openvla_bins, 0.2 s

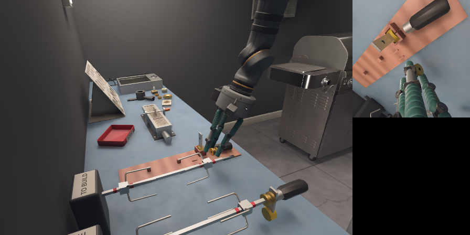R 118 100 651, -33 88 35, 88 15 46, 30. Base. Camera 448, -5 -91 -42

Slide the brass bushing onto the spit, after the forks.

157 123 112 128 128 128 1 128 128 128
